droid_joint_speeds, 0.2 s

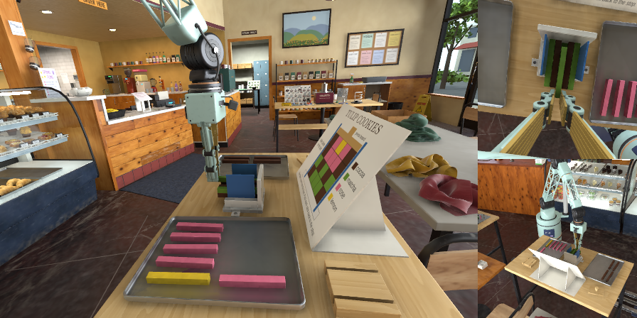R joints -23 32 109 -1 40 57, 685 280 92, 0 -1 -100, -56 -83 1, 12. Torso joints 58. Base. Camera 489 -356 367, 38 86 -33, 90 -42 -5

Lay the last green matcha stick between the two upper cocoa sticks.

[0.00, 0.03, 0.01, 0.00, -0.04, 0.00, 0.94, 0.000, 0.000, 0.000, 0.00]
